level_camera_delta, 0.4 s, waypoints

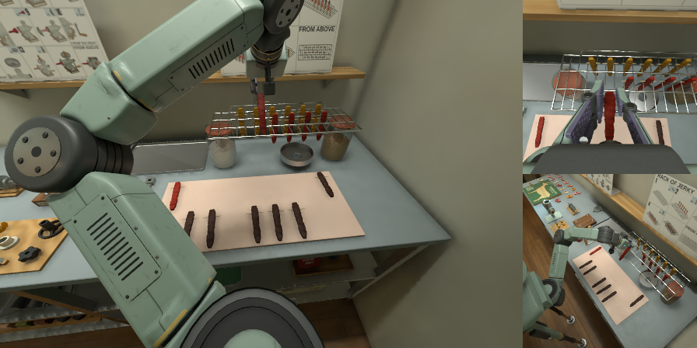R -3 165 521, -8 75 66, 99 0 13, 19. Base. Head -6 43. Camera 476, 0 68 73, 100 0 0

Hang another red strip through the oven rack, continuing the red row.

R491497591536502506491 B500500500
